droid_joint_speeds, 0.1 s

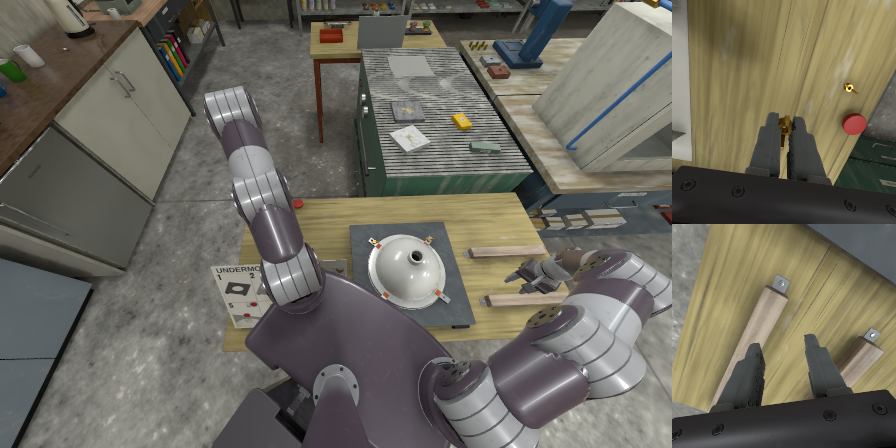R joints 21 63 19 61 0 38 -6, 524 -369 154, -1 0 -100, 25 97 0, 43. L joints 57 55 -4 118 -1 10 -106, 255 493 188, 0 1 -100, 77 64 0, 13. Torso joints 921. Base. Head 34 60. Camera -2 39 943, 41 28 -87, 56 -83 0

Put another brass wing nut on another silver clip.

[0.00, 0.00, 0.00, 0.00, 0.00, 0.00, 0.00, 0.54, -0.49, -0.46, 0.15, 0.59, -0.04, -0.25, 0.75, 1.00, 0.000, 0.000, 0.000, 0.00, 0.00, 0.00]
